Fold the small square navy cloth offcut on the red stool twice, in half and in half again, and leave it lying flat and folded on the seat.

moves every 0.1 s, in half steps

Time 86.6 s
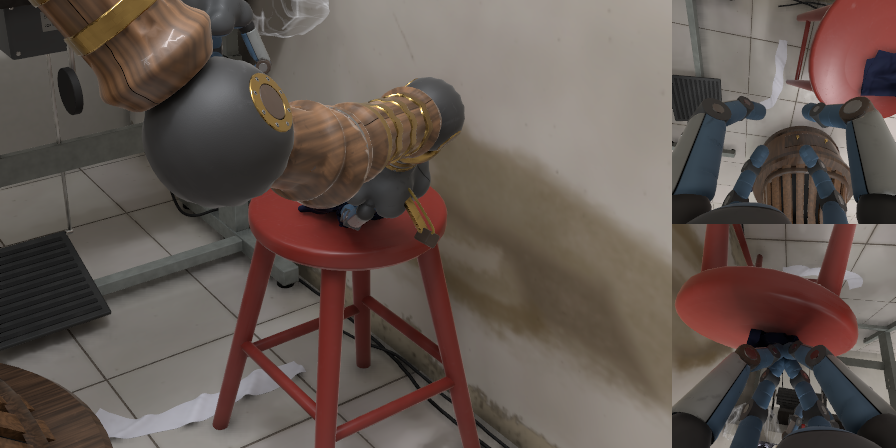C527 R504641540472572564408462503005t500488681i510498680m498513680r488502682e475559408 L452617577500600500600500498073t500546679i546500679m500454679r454500679e423537477

R503512492
hold
hold
hold
hold
R503498496
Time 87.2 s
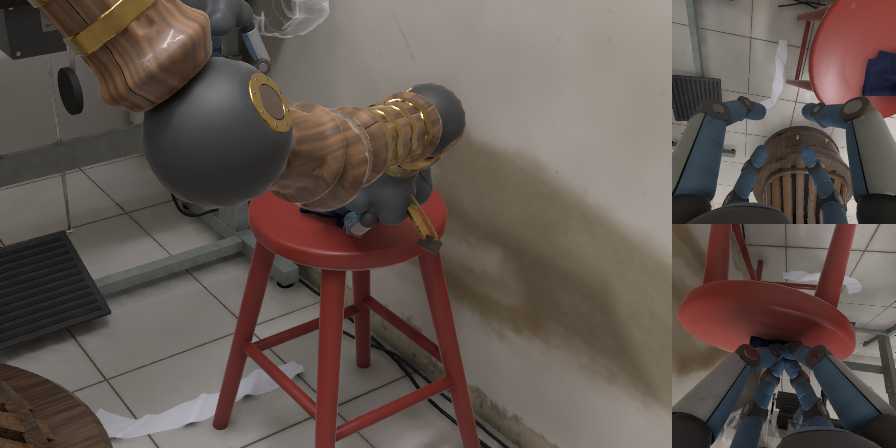C527 R505643539473573563407463503005t500488681i510498680m498513680r488502682e475559408 L452617577500600500600500498073t500546679i546500679m500454679r454500679e423537477

R506498490
R509498487e509494496
R508498489t500514492i481502489
R505496493t500508494i488502492m502487492r514498491
Rt500497497i502502496m502500496r500498495
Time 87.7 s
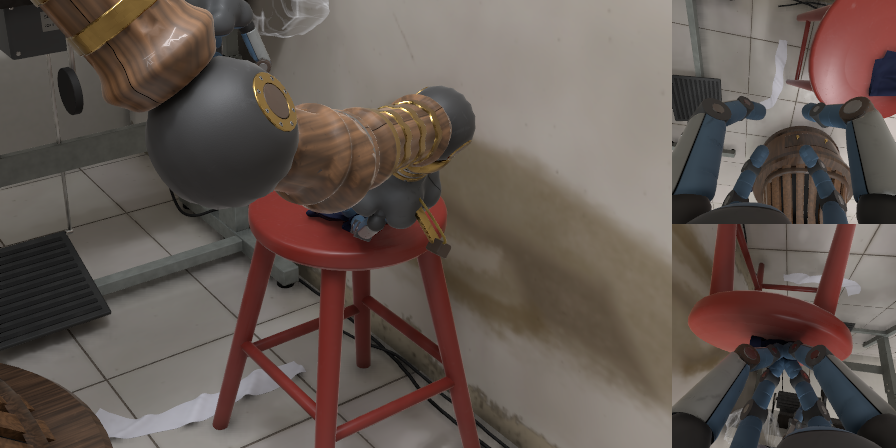C527 R507643536473573563407463503006t500488680i511498680m498513680r488502681e476558406 L452617577500600500600500498073t500546679i546500679m500454679r454500679e423537477

Rt500487500i511502498m502509498r490498497
R498496501t500501499i501503499m502499499r500498498
R499496498t500498500i505502501m501503501r495499500
R500494496t500499499i505501501m500503501r495500500
R502492495497500499500t500490500i511500500m500510500r489500500
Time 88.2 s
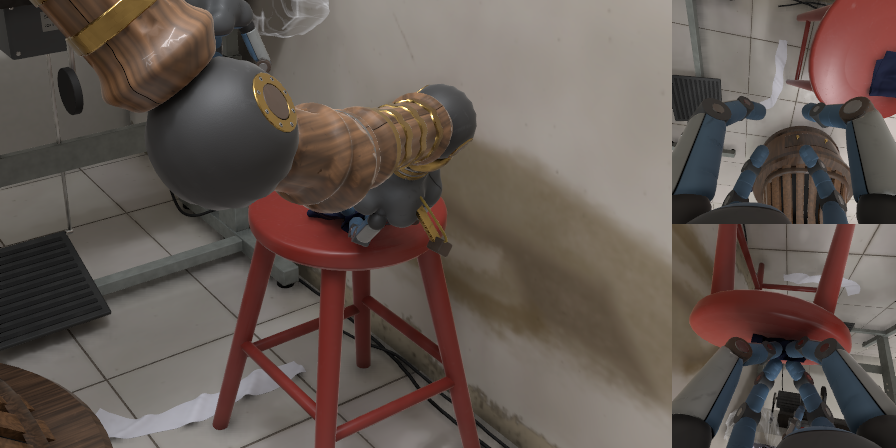C527 R508642535473573563407463504017t500482679i518500679m500518679r482500678e476558405 L452617577500600500600500498073t500546679i546500679m500454679r454500679e423537477

R505490493495500498500t500498500i502500500m500502500r498500500
R508482489490498494500t500496500i505500500m500505500r495500500
R511474486482496491500t500492500i508500500m500508500r492500500
R513468489474496488500t500486500i514500500m500514500r486500500
R508464498471496485500t500483500i518500501m500518500r482500501
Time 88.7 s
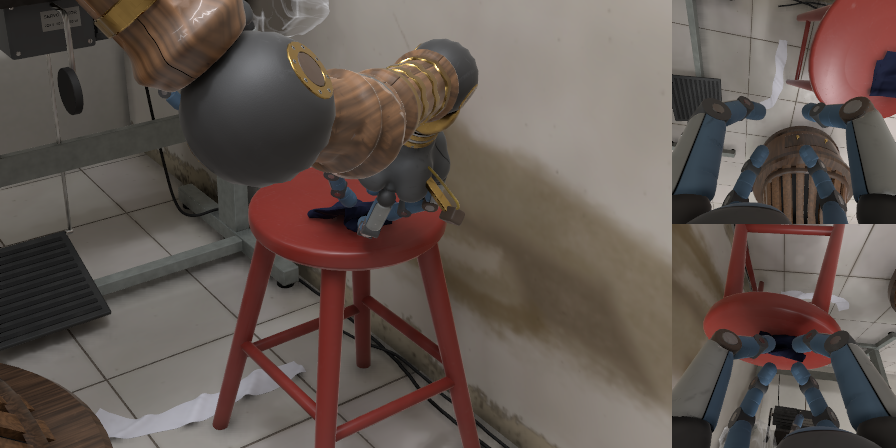C527 R511636532478584550404471507043t500468679i531500678m500531679r469500678e483553405 L452617577500600500600500498073t500546679i546500679m500454679r454500679e423537477

R502464513468496484500t500483500i518500501m500518500r482500501
R493468523466494485500
R487478533466496485500t500494500r493500500
R484488536468496484500e534452594
R480498536467496483500e524454604
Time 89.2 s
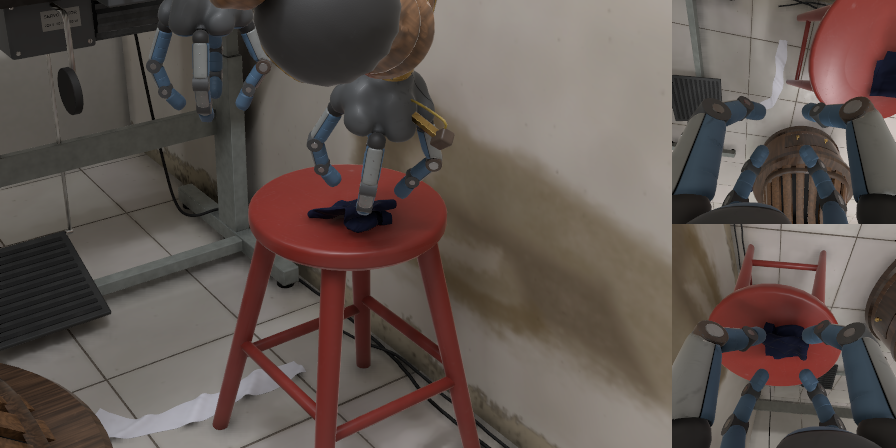C527 R509631539490597521401488509073t500454679i546500679m500546679r454500679e495541422 L452617577500600500600500498073t500546679i546500679m500454679r454500679e423537477

R480504536468498484500
R479510535471500485500
R483512528476500487500
R488508517486500494500
hold
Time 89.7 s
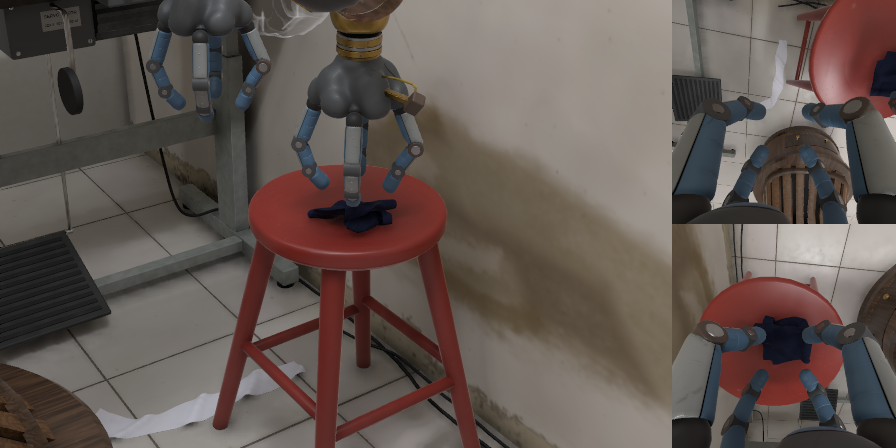C527 R506634545500600500401500511073t500454679i546500679m500546679r454500679e494533446 L452617577500600500600500498073t500546679i546500679m500454679r454500679e423537477

hold
hold
R502502495507500501500t500503500i496500499m500498500r503500500
R508504489512500503500t500509500i490500499m500492500r509500500
R513506485518500505500t500512500i487500500m500489500r512500500
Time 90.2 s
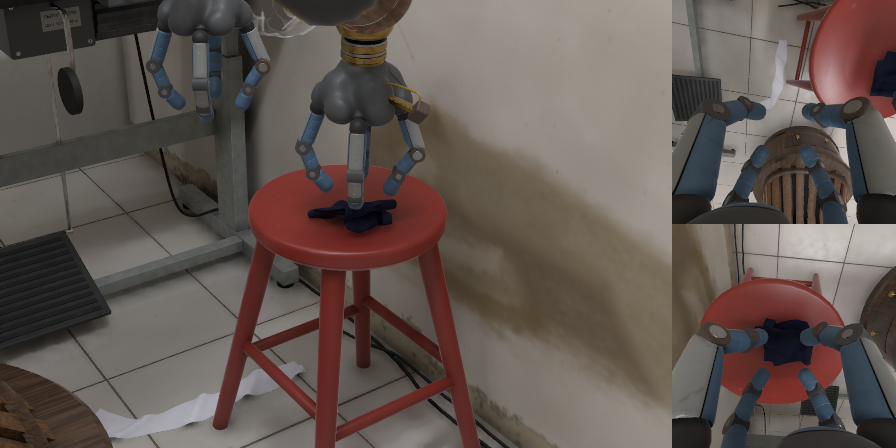C527 R507635544498600506401498510063t500459679i541500679m500542679r458500679e494535442 L452617577500600500600500498073t500546679i546500679m500454679r454500679e423537477

R514508482521500507500t500510500m500489500r511500500
R513510480524500508500t500503499i495500499m500495499r505500498
R514508482524500508500t500502500i498500500m500499500r502500500
R513506485519500507500i497500499m500498499r502500499
R510506489513502505500t500506499i492500498m500493498r508500498
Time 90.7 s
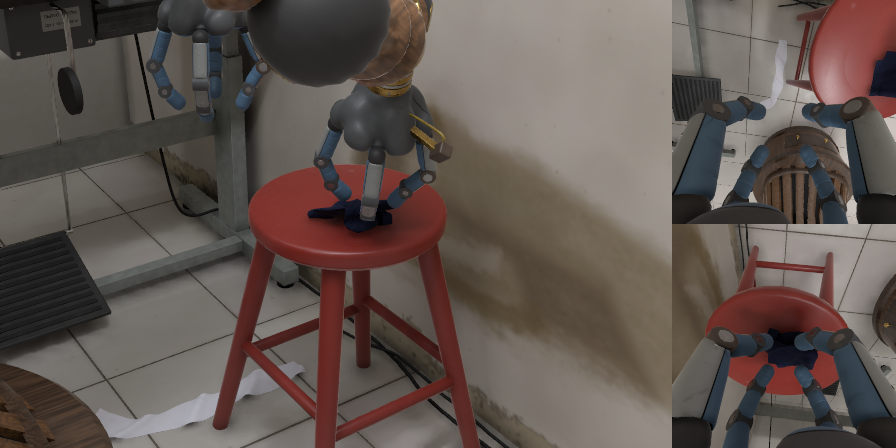C527 R511637540491596525401489509048t500467679i532500679m500534678r467500678e493542425 L452617577500600500600500498073t500546679i546500679m500454679r454500679e423537477

R502514495508502503500t500501500i499500500m500499500r501500500
R497522499t500504498i495500498m500495498r505500498
R498522501t500498501i504500502m500502502r497500502
R496516502t500501500i500500501m500500501r500500501e499500512
R496508500503500501500t500502501i498500501m500499501r501500501e500500504
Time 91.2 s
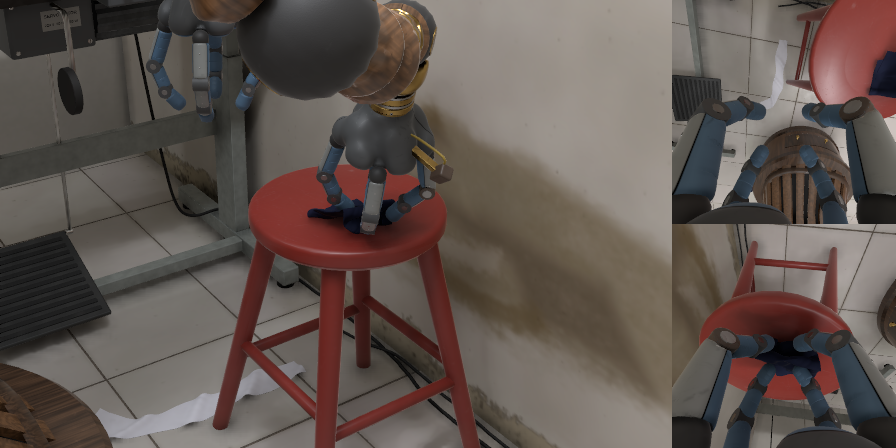C527 R511643540490596528401487509043t500469678i530500679m500532678r469500678e491544424 L452617577500600500600500498073t500546679i546500679m500454679r454500679e423537477

R495502498506500504500t500504500i496500500m500496500r504500500
R495498498506500504500t500504500i495500500r504500500
R495498498506500504500t500504500i495500500m500496500r504500500
R496498497507500505500t500504500i495500500m500496500r504500500
R496500497508500507500t500504500i495500500m500496500r504500500
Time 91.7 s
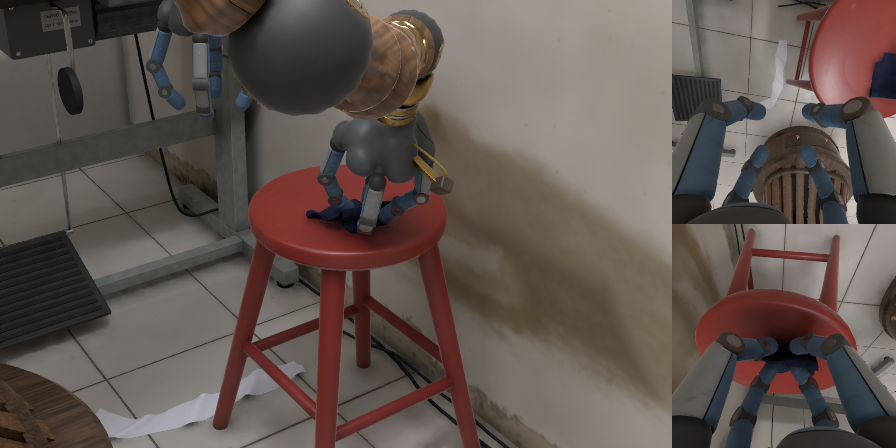C527 R510643539486593534402482508031t500476679i523500679m500526679r475500679e490546421 L452617577500600500600500498073t500546679i546500679m500454679r454500679e423537477

R494500496508500507500t500504500i495500500m500496500r504500500
R494500496511500508500t500504500i495500500m500496500r504500500
R496500495511500510500t500504500i495500500m500496500r505500500
R496500495512500512500t500504500i495500500m500495500r505500500
R498500496515500513500t500504500i494500500m500495500r505500500
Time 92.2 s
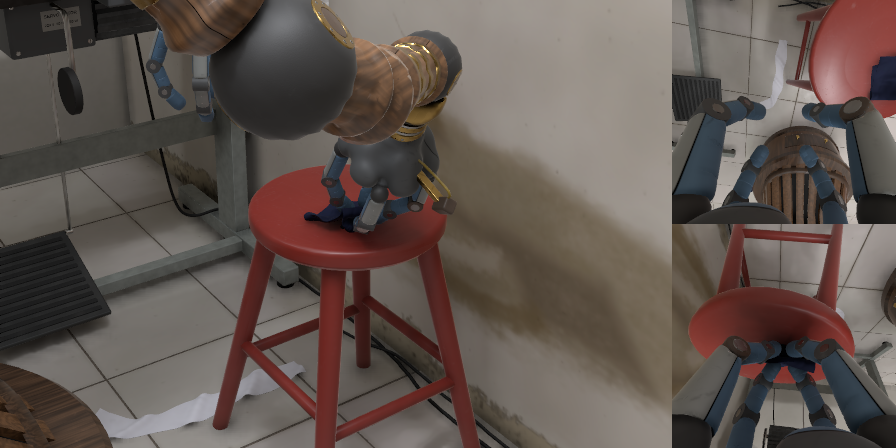C527 R509643539477587544404472506019t500482679i517500679m500521679r481500679e487549417 L452617577500600500600500498073t500546679i546500679m500454679r454500679e423537477

R496500497518500514500t500504500i494500500m500495500r505500500
R498500496517500512500t500504500i494500499m500495500r505500500
R498500496513500509500t500505500i494500499m500495500r505500500
Rt500505500i494500499m500494499r506500499
Rt500505500i494500500m500493499r507500499
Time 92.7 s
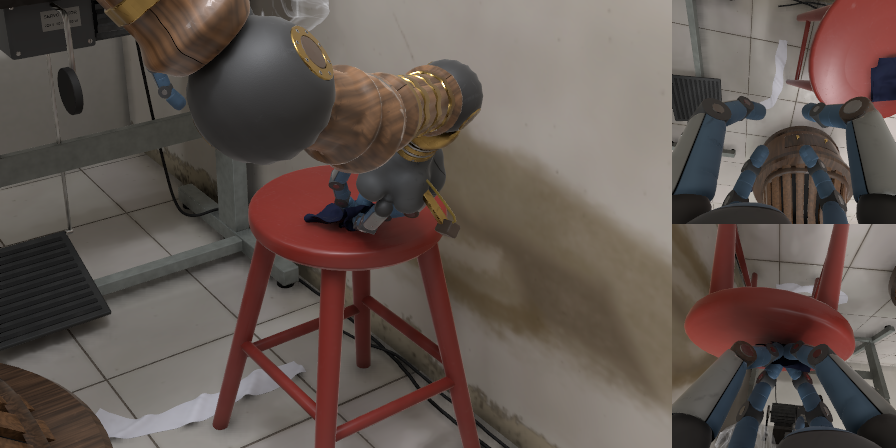C527 R508643538470579553407464502010t500487680i511500680m499516680r486501680e483553414 L452617577500600500600500498073t500546679i546500679m500454679r454500679e423537477

Rt500506499i492500501m501493499r507499499
R498498501t500507499i491500500m501492499r508499499
R498494501t500509498i491500498r504499498
R497490499t500510498m502495497
R497484499t500511498m503491496r509499496
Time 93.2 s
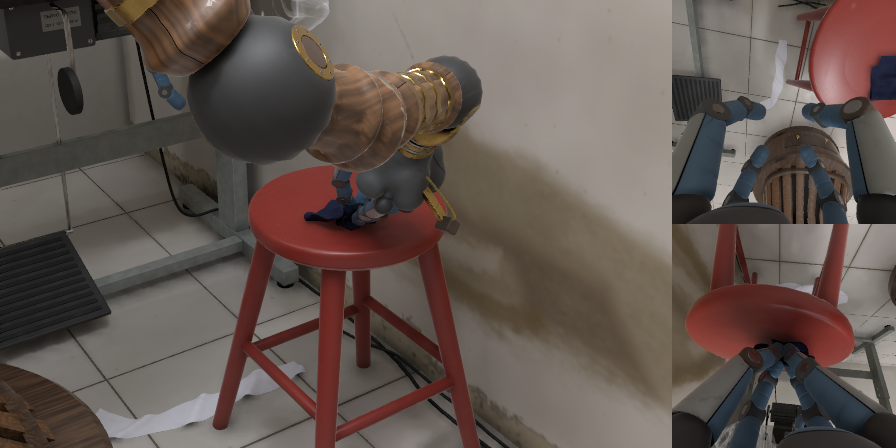C527 R508642538470580553407464502008t500488683i509500684m498516682r486502682e483553414 L452617577500600500600500498073t500546679i546500679m500454679r454500679e423537477

R497480499t500511493i485500493m502484492r516498493
R496476502t500515490i478500489m502477489r522498490e513490498
R497478504t500517488i474500486m502474486r526497488
R499484503
Rt500518490
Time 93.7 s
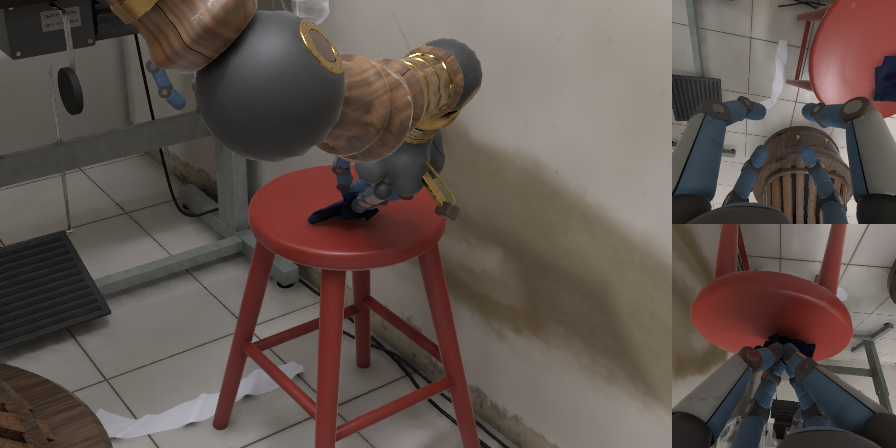C527 R508637539470580553407464502007t500488682i509499683m498515683r489503683e484552412 L452617577500600500600500498073t500546679i546500679m500454679r454500679e423537477

hold
Rr524497487
R497496499
R496486502
R494476505
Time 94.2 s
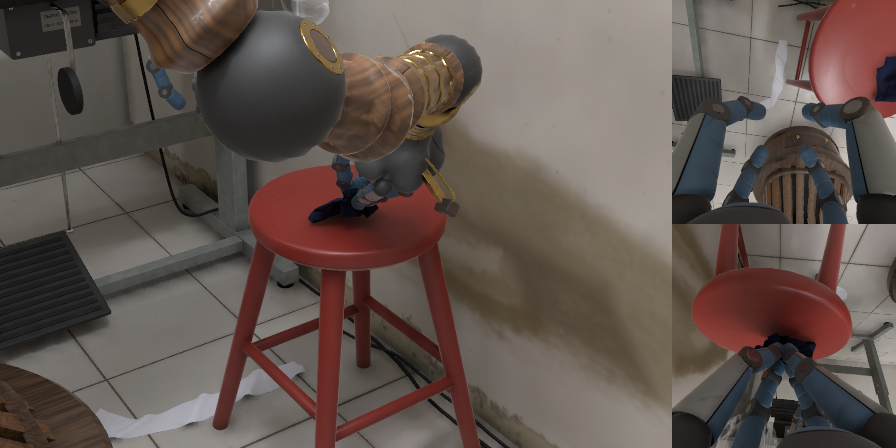C527 R508635539470580553407464502007t500488682i509499683m497514682r489503683e485552411 L452617577500600500600500498073t500546679i546500679m500454679r454500679e423537477

R492464511
R489456514
R485454520
R484454528
R483460533
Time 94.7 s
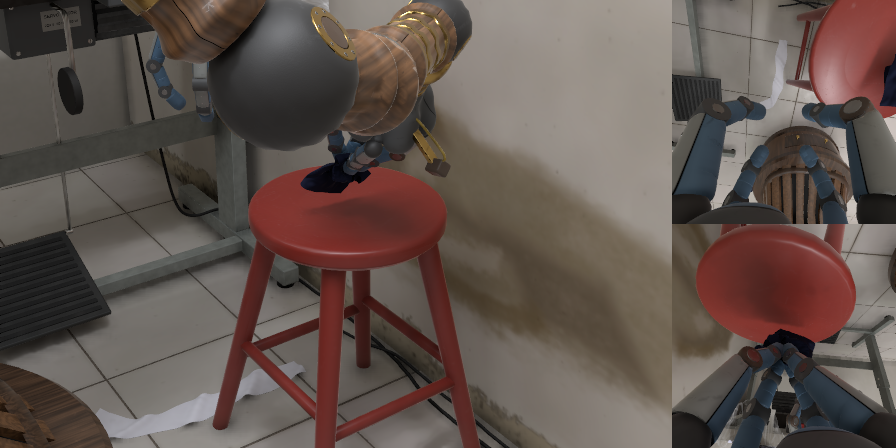C527 R505624545471580553407464502007t500488682i509499683m497514682r489503683e487549412 L452617577500600500600500498073t500546679i546500679m500454679r454500679e423537477

R480468536
R480478536e512486530
R483484533
R487490524
R489494519
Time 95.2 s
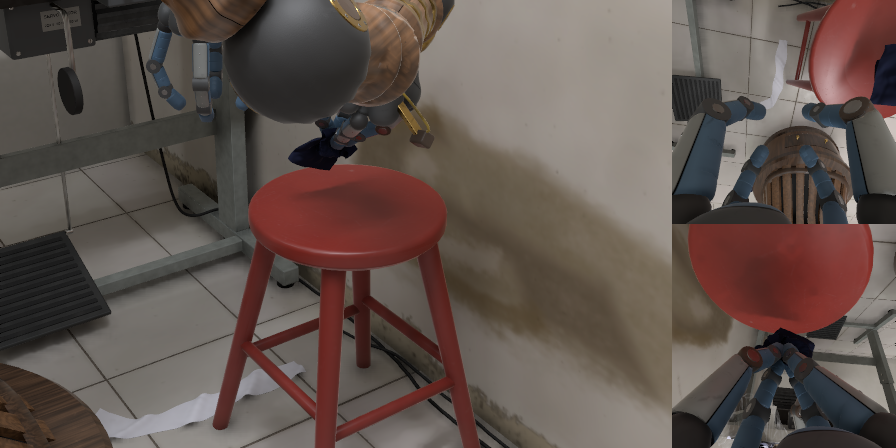C527 R500620553470580553407464502007t500488682i509499683m497514682r489503683e489547418 L452617577500600500600500498073t500546679i546500679m500454679r454500679e423537477

hold
hold
hold
hold
hold
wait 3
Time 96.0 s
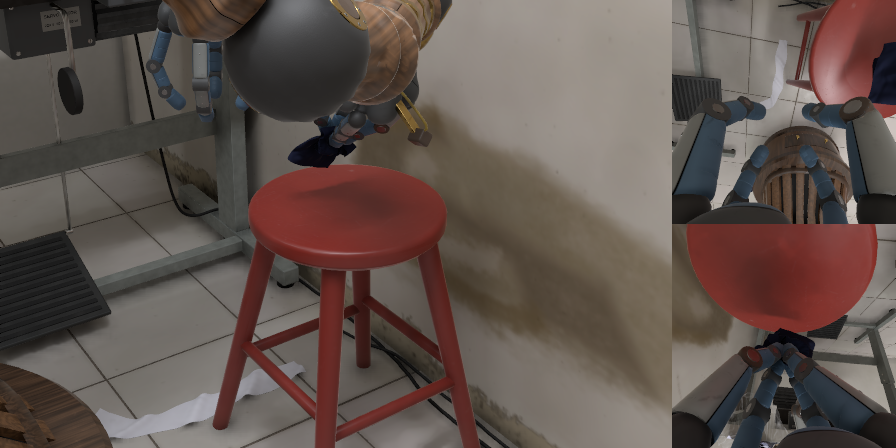C527 R500619554470580553407464502007t500488682i509499683m497514682r489503683e489547419 L452617577500600500600500498073t500546679i546500679m500454679r454500679e423537477

R499496503499490489500
R503496505497478479500
R503494507498474477500
R505494506497474475500
R503496505497476475500
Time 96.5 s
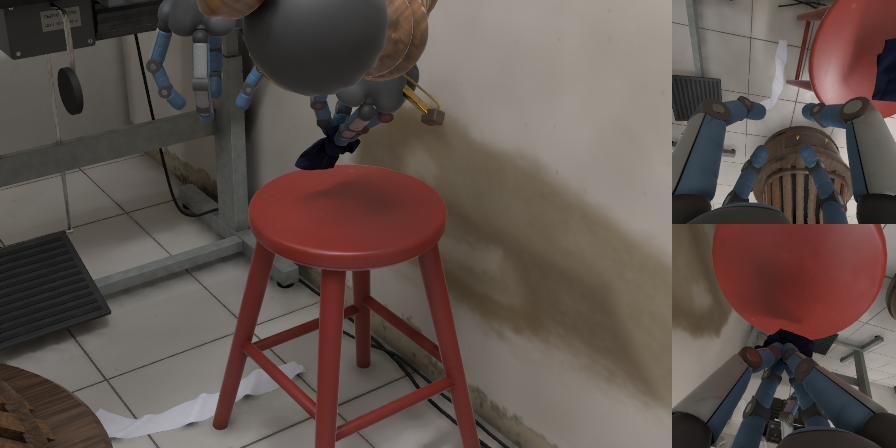C527 R501619555475585546403480485007t500488682i509499683m497514682r489503683e493542423 L452617577500600500600500498073t500546679i546500679m500454679r454500679e423537477

R504496505497476475500
R502496504498474477500
R503496505498474477500
R503498505497476475500e519474520
R503498505499476474500
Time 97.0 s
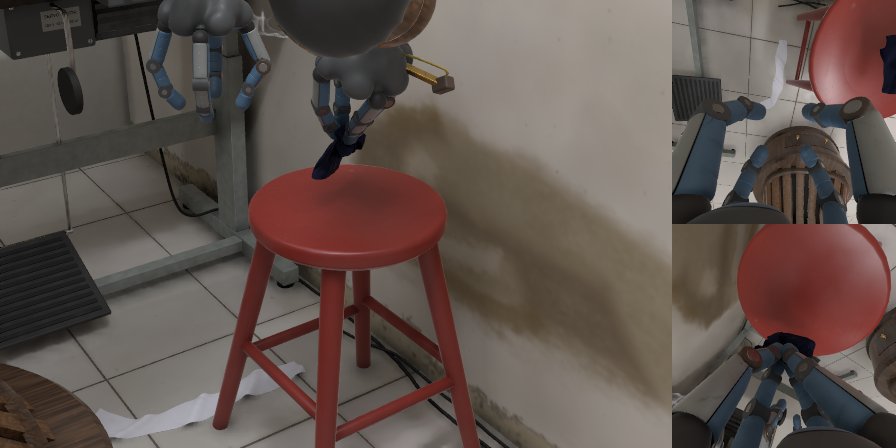C527 R503619556486591539407502463007t500488682i509499683m498514682r489503683e498536427 L452617577500600500600500498073t500546679i546500679m500454679r454500679e423537477

R503498505497474475500
R504498505498474477500
R504500505498476477500
R503502505499476474500
R500502504499474474500
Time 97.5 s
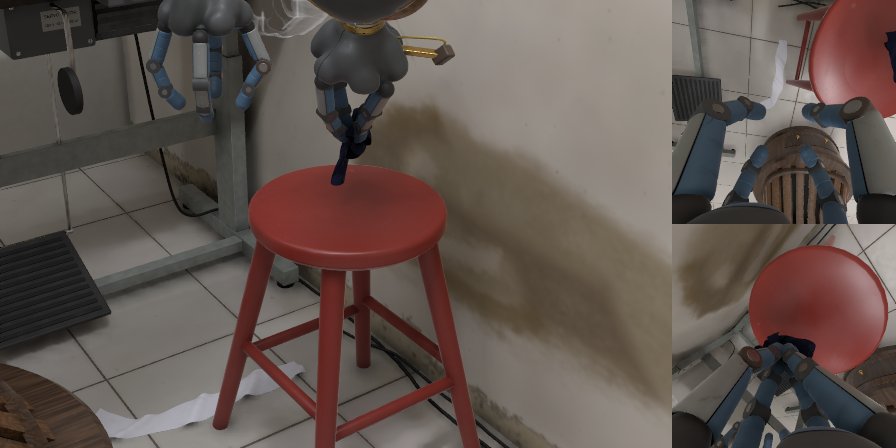C527 R505619558498593536422521441007t500488682i509499683m498514682r489503683e501531431 L452617577500600500600500498073t500546679i546500679m500454679r454500679e423537477

R502502504498474477500
R504504505498476477500
R503506505497476475500
R503506505497476475500
R504506503497476475500
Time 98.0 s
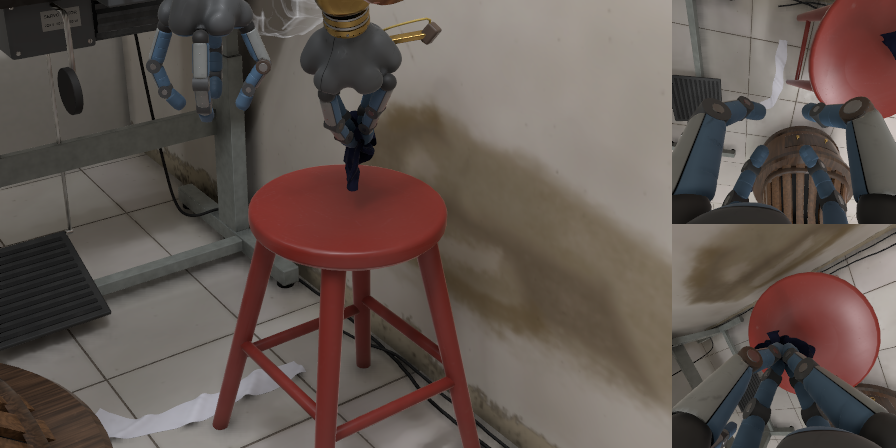C527 R507621559512593534445535424007t500488682i509499683m498514682r489503683e503527434 L452617577500600500600500498073t500546679i546500679m500454679r454500679e423537477

R504506503499474476500
R502508504499474476500
R504508505497476475500
R503508505497476475500
R502510504498476477500
